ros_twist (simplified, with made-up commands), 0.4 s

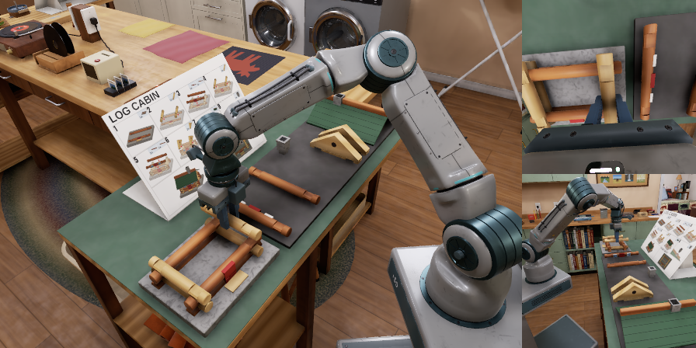R 541 -151 92, 0 0 -100, -64 -77 0, 23. Camera 457 456 721, 1 -77 -64, -100 4 -6

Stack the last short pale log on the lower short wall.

twist: {linear: {x: 0.000, y: 0.000, z: -0.018}, angular: {x: 0.00, y: 0.00, z: 0.00}}
gripper: {position: 0.000}
